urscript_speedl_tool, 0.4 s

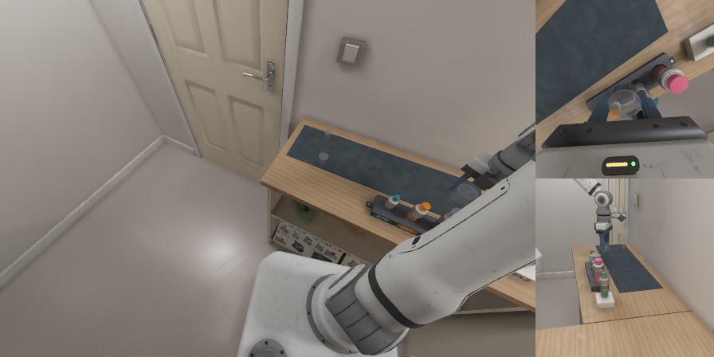R 565 535 312, -1 100 1, 54 1 -84, 50. Base. Camera 1569, 0 83 56, 100 0 0

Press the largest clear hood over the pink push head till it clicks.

speedl(in_tool([0.014, 0.200, -0.033, 0.00, 0.01, 0.31]), a=5)
rq_move(162)
set_base([0.000, 0.000, 0.000])
